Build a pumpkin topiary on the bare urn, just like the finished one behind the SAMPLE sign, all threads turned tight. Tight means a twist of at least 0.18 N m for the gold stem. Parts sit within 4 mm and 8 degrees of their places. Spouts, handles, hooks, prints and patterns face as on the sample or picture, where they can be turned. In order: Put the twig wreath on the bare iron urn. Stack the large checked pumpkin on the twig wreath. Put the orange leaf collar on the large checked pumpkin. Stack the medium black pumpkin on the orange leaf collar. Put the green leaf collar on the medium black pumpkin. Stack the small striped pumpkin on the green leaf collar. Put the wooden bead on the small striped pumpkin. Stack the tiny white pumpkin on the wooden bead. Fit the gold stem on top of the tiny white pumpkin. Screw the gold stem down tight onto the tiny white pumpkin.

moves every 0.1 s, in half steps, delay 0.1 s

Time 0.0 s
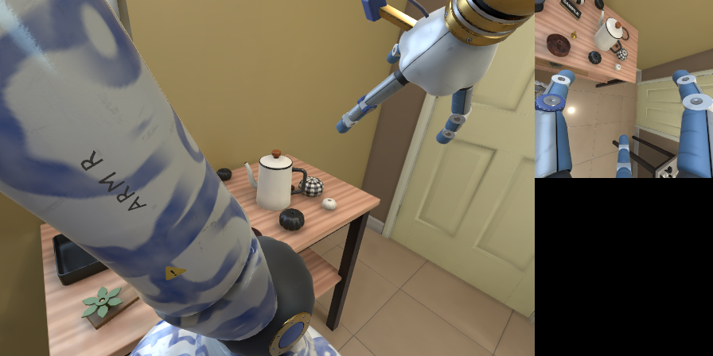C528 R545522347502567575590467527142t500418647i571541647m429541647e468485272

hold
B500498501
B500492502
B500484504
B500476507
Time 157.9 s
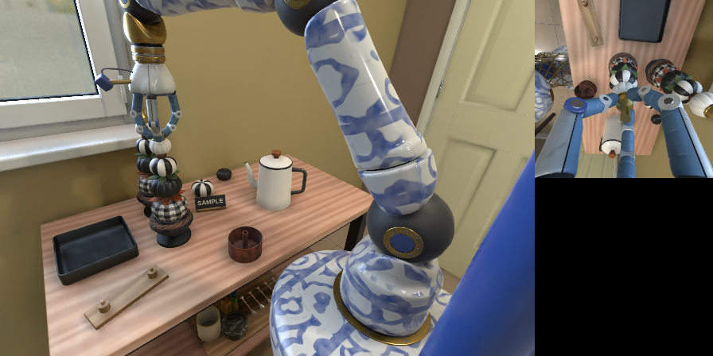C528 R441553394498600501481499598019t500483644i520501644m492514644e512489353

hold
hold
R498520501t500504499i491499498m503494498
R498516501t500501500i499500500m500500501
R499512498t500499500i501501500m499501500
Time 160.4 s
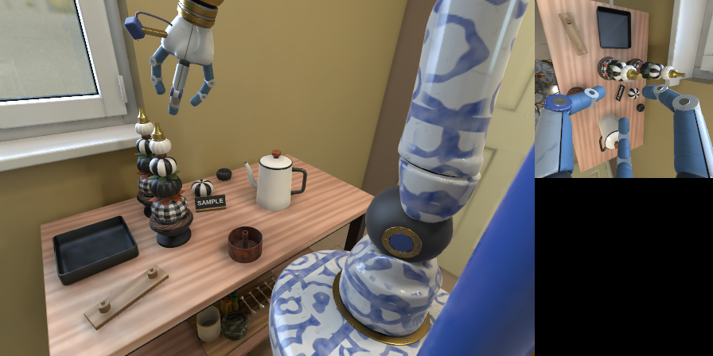C528 R455531385464591522490473596059t500462646i533519647m467519647e549475330

hold
hold
hold
hold
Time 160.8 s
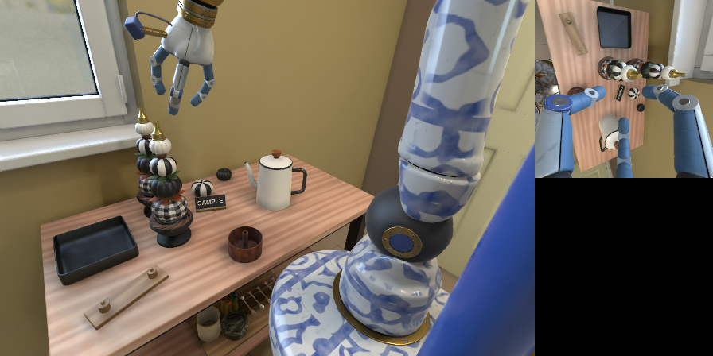C528 R455531385464591522490473596059t500462646i533519647m467519647e548475330

done
